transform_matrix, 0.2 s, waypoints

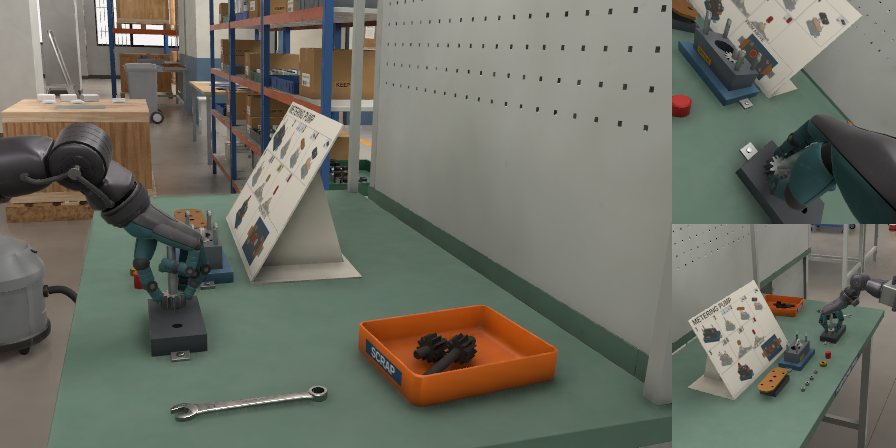R 649 121 47, 1 0 -100, 86 51 1, 24, tips 15 26 122, 24 65 123, 6 66 122, -8 29 71, -16 30 62. Base. Camera 848 -760 388, 3 96 -26, 100 -2 3
matrix: -0.509 0.861 0.008 0.649 0.861 0.509 -0.004 0.121 -0.008 0.005 -1.000 0.047; gripper: 0.024; thumb: 0.015 0.026 0.122; index: 0.024 0.065 0.123; middle: 0.006 0.066 0.122; ring: -0.008 0.029 0.071; little: -0.016 0.030 0.062
base: 0.000 0.000 0.000

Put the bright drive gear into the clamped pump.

matrix: -0.509 0.861 0.008 0.648 0.861 0.509 -0.005 0.121 -0.008 0.005 -1.000 0.048; gripper: 0.009; thumb: 0.018 0.049 0.114; index: 0.022 0.051 0.119; middle: 0.006 0.056 0.118; ring: -0.008 0.028 0.067; little: -0.015 0.030 0.059
